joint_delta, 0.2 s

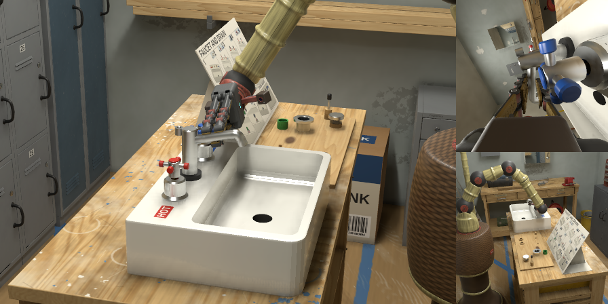R joints -27 33 31 85 87 88 -46, 430 512 1068, -47 88 -6, -18 -16 -97, 18. Torso joints 246. Base. Camera -470 1630 1606, 57 -73 -37, -79 -62 2

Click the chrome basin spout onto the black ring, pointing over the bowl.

R500499500501500500500516 B500500500
